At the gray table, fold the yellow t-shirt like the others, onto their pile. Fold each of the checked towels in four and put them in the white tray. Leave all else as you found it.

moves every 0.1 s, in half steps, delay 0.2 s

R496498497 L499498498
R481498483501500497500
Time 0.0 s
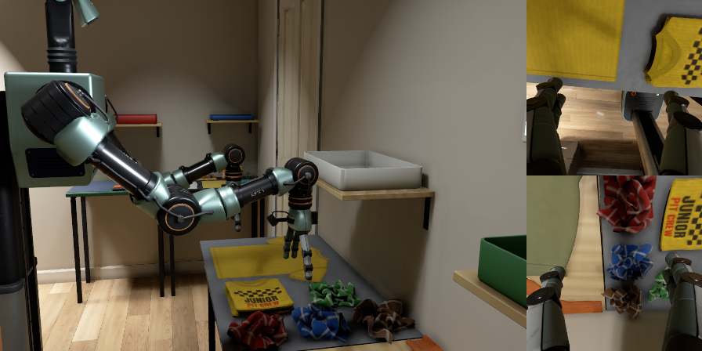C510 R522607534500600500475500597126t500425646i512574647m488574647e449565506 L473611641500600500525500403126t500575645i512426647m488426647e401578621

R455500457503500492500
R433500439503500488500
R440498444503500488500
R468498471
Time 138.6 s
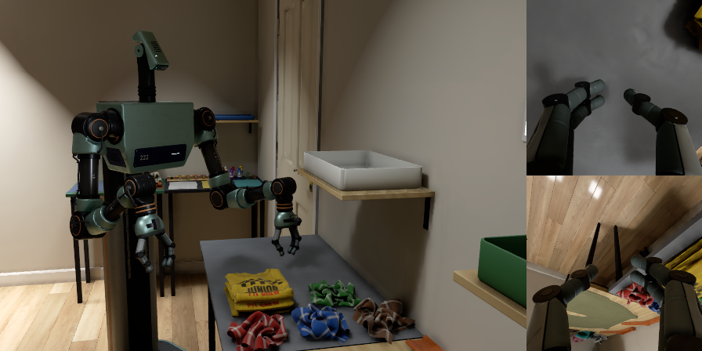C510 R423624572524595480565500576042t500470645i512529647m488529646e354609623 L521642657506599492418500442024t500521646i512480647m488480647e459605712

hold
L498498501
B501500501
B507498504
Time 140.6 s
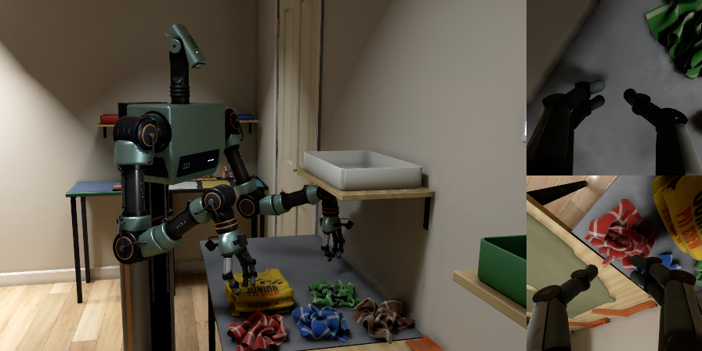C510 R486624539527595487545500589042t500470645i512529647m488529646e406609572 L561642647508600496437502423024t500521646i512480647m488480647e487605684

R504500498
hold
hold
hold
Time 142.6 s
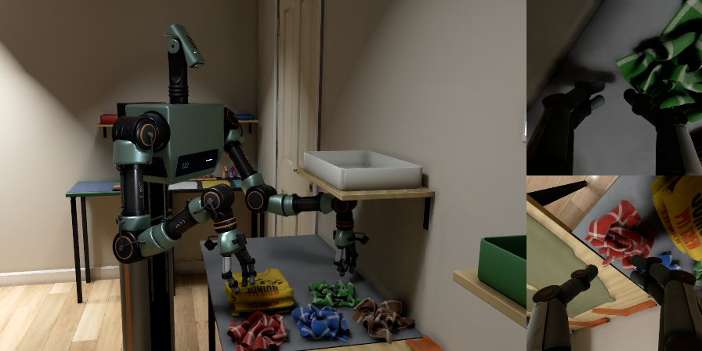C510 R486624539527595486546500589042t500470645i512529647m488529646e406609572 L569648625504600500438503422024t500521646i512480647m488480647e497595664

L504498476
hold
L498498501
hold
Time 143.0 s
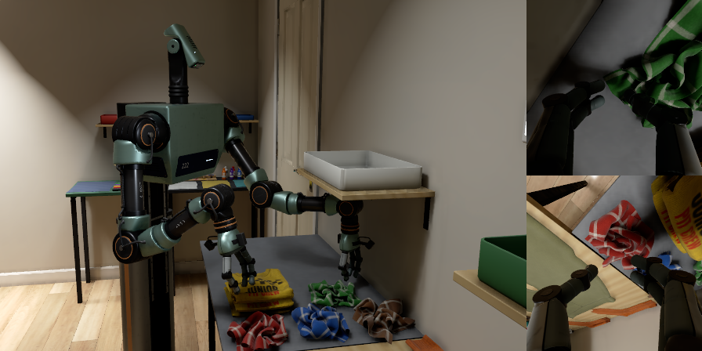C510 R486624539527595486546500589042t500470645i512529647m488529646e406609572 L571649618503600501438503422024t500521646i512480647m488480647e501590659

L499500503500502500500t500499500i500501500m500501500
L504504503501510502500t500496499i500504499m500504499
L506508504499516503500t500498500i500502500m500502500
L506512504497518504500t500496499i500503499m500503499
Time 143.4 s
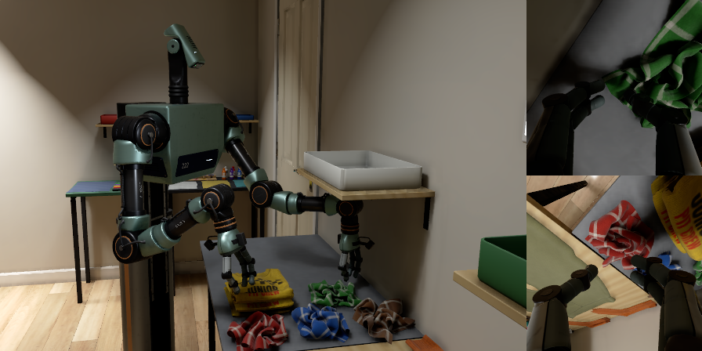C510 R485624539527595486546500589042t500470645i512529647m488529646e406609572 L571649618503600501437503422024t500521646i512480647m488480647e501590659

L501516502499514503500t500500501i500499500m500499500
L500514500501510502500t500501500i500499500m500499500
L498514501500508500500m500499500
L497514499498506501500
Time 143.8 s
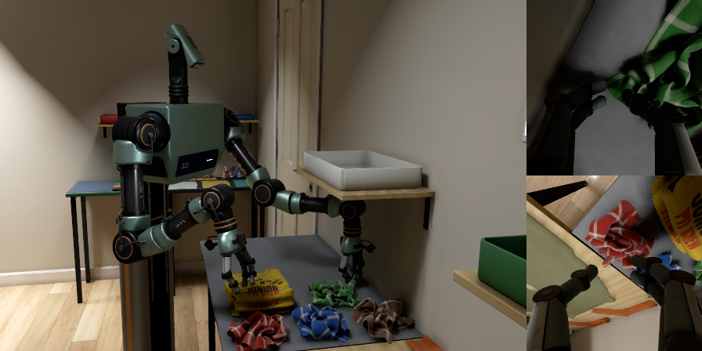C510 R486624539527595486546500589042t500470645i512529647m488529646e406609572 L572652618501600500429501430018t500518645i512483646m488483646e504588659

L495516498498504501500
L494514496500502500500
L492514497
hold
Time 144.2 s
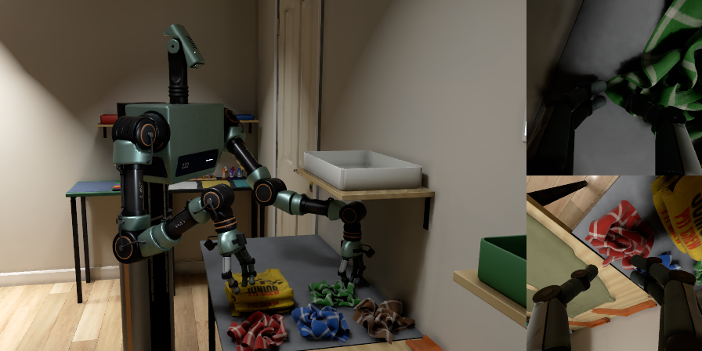C510 R486624539527595486546500589042t500470645i512529647m488529646e406609572 L572655617500600500426500433020t500519645i512482646m488482646e504588659

hold
L498498501
hold
hold
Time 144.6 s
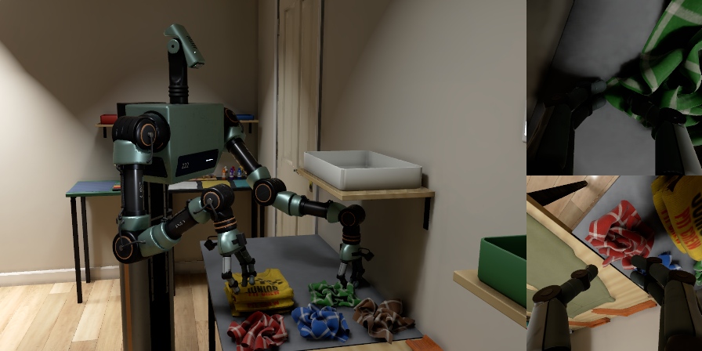C510 R486624539527595486546500589042t500470645i512529647m488529646e406609572 L571657617500600500426500433020t500519645i512482646m488482646e504588659

L498500501
L498502501
L498504501
hold
Lt500501501
L499504503
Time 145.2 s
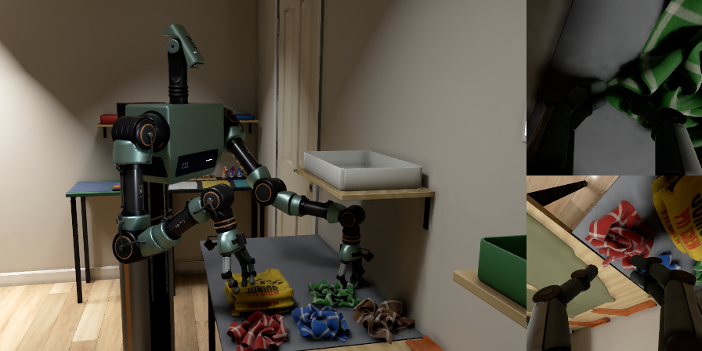C510 R485624539528595486546500589042t500470645i512529647m488529646e406609572 L571658617500600500426500433020t500519645i512482646m488482646e504587658

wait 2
Lt500496500i500505500m500504500
L496504502
Li500505500m500504500
L496504502t500497501i500505500m500504500
L496504502t500497501i500505500m500504500
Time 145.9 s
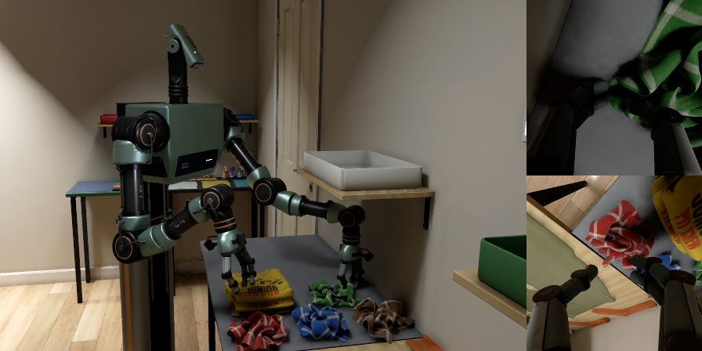C510 R485624539528595486546500589042t500470645i512529647m488529646e406609572 L571658616500600500426500433013t500515645i512486647m488485646e504587658

L496504502t500496501i500505500m500504500
L496504502t500496500i500505500m500504500
Lt500495500i500505500m500504500
Lt500495500i500505500m500505500
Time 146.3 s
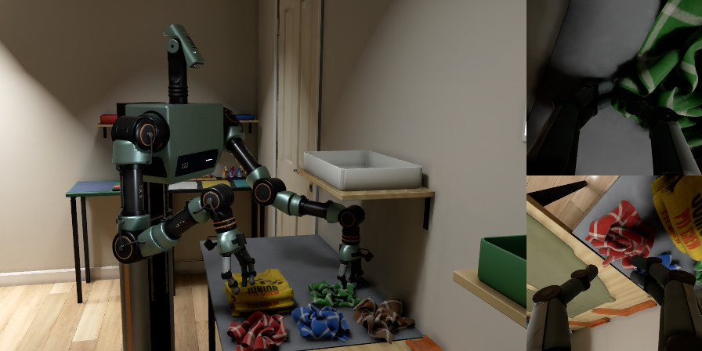C510 R485624539528595486546499589042t500470645i512529647m488529646e406609572 L571658616500600500426500433004t500511645i512491647m488489646e504587658

Li500505500m500505500
Lt500496500i500506499m500505500
L497506504t500501500i500506499m500506500
Lm500506500
Lt500490495i500509495m500508496
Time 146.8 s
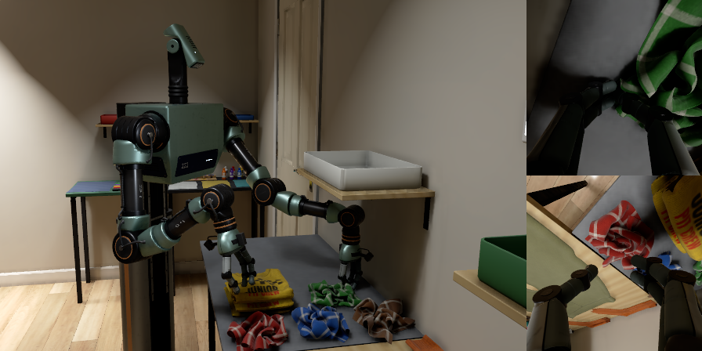C510 R485624539528595486546499589042t500470645i512529647m488529646e406609572 L571657616500600500426500433000t500508646i512495648m488494647e504587658

Lt500480490i500515492m500513492
L494500505t500473485i500521488m500518489
L491484509498500496500t500479487i500517490m500515491
L488474517499498494500
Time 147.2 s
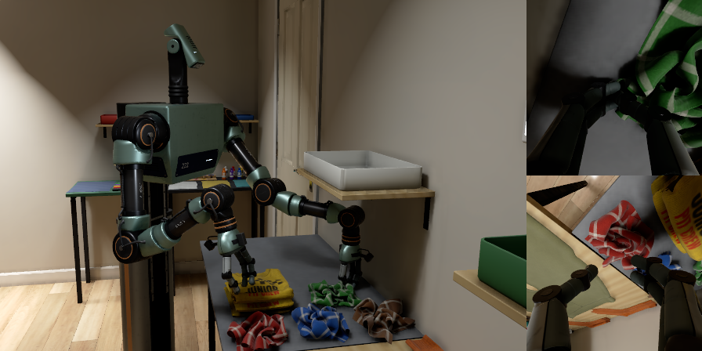C510 R486624539527595486546500589042t500470645i512529647m488529646e406609572 L571658616500600500426500433000t500503644i512500645m488500645e504587658

L485472520498498492500
L483478526499496494500i500514492
L482484526497496495500t500482489
L482488528498496496500
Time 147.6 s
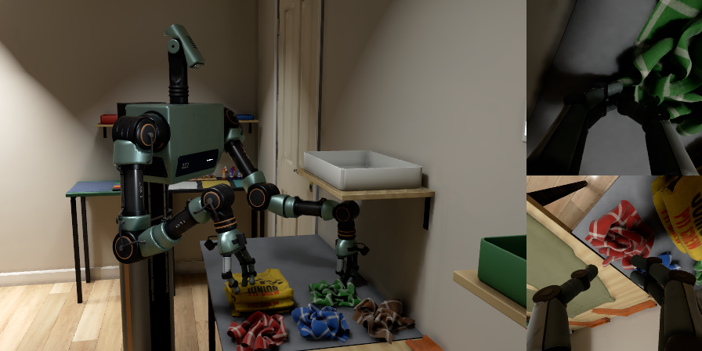C510 R486624539527595486546500589042t500470645i512529647m488529646e406609572 L569653619505600499426503432000t500501643i512502644m488502644e498593661

L483490530496496497500
L483492530
L481496531499496498500
L485498525
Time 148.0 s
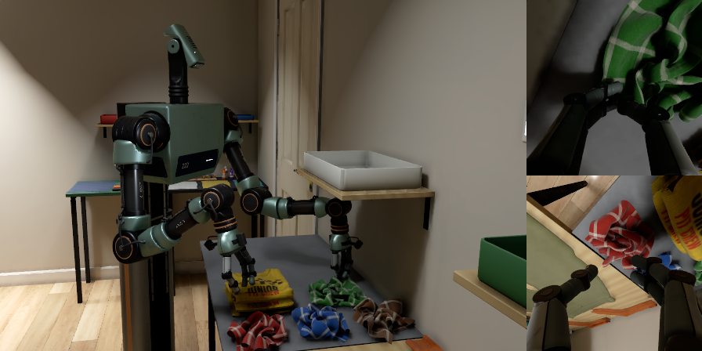C510 R486624539527595486546500589042t500470645i512529647m488529646e406609572 L565651625507600497429503430000t500500643i512502644m488502644e492598665

L492498515500498500500
hold
hold
hold
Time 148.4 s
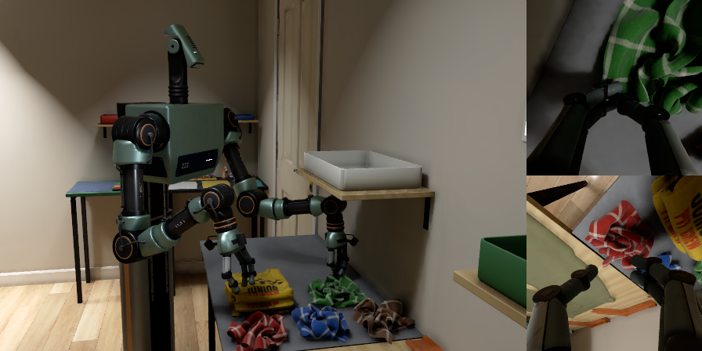C510 R485624539527595486546500589042t500470645i512529647m488529646e406609572 L563651629508600497430503429000t500500643i512502644m488502644e489601669

hold
B499500502
B495498509
B488496521
B481493533
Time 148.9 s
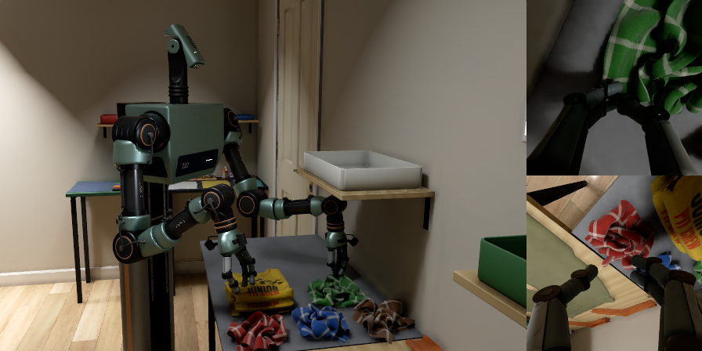C510 R486624539528595487545500589042t500470645i512529647m488529646e406609572 L563651630508600497430503429000t500500643i512502644m488502644e489601669

B474491545
B468488555
B464486564
B460484572
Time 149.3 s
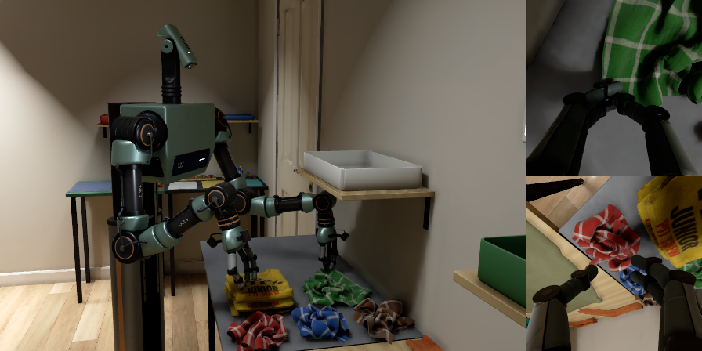C510 R488624548529595489536500593042t500470645i512529647m488529646e405609573 L555651646508600498438503422000t500500643i512502644m488502644e479601676

B458483576
B455482581
B455482581
B455482580
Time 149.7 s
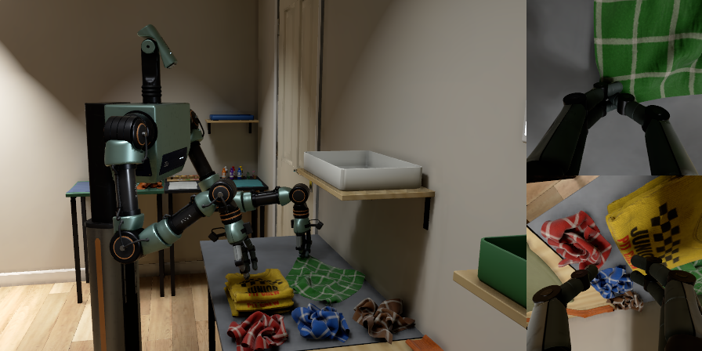C510 R489624566530595496515500599042t500470645i512529647m488529646e403609573 L534651676508600499456503410000t500500643i512502644m488502644e455601689

B458483575
B461484570
B465486564
B469488556
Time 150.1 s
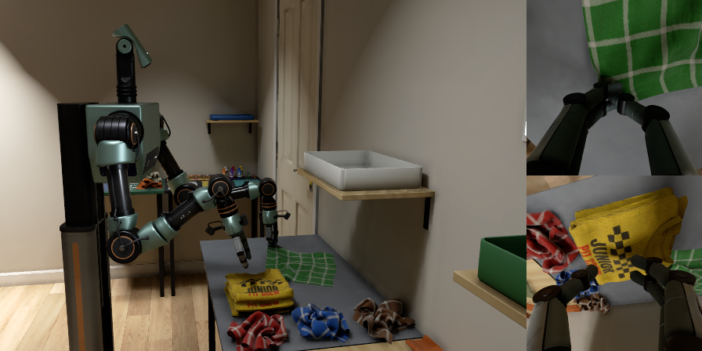C510 R485623586531595503493500600042t500470645i512529647m488529646e400609573 L504651703508600501477503403000t500500643i512502644m488502644e424601697

B475491546
B481493534
B489496520
hold
